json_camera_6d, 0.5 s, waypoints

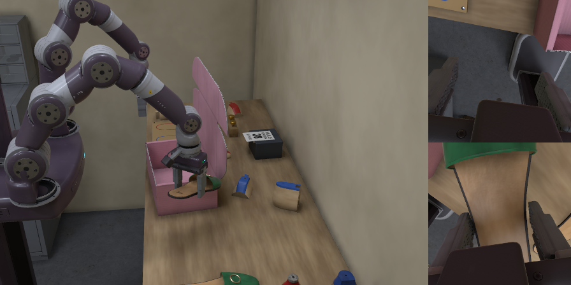R -72 136 1391, -1 88 47, 88 23 -41, 67. L -269 -132 1782, -1 88 47, 11 47 -88, 94. Base. Camera 949, 0 -88 -47
{"right": {"position": [-0.072, 0.136, 1.391], "rotation": [0.472, -0.410, 0.781, 0.882, 0.226, -0.414], "gripper": 0.067}, "left": {"position": [-0.269, -0.132, 1.782], "rotation": [0.994, -0.047, 0.099, 0.109, 0.470, -0.876], "gripper": 0.094}, "base": [0.000, 0.000, 0.000]}

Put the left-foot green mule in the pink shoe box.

{"right": {"position": [-0.078, 0.114, 1.442], "rotation": [0.137, -0.471, 0.871, 0.991, 0.066, -0.121], "gripper": 0.045}, "left": {"position": [-0.269, -0.132, 1.783], "rotation": [0.994, -0.047, 0.098, 0.109, 0.469, -0.876], "gripper": 0.094}, "base": [0.000, -0.001, 0.001]}
